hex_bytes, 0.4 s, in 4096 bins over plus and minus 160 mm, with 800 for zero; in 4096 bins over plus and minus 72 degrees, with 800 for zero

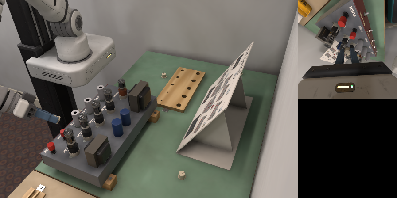R -341 604 675, 73 66 15, -50 38 78, 19. Base. Camera 795, -3 62 78, 100 6 0

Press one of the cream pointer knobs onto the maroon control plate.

B03B29845AC56E498DFED800800800
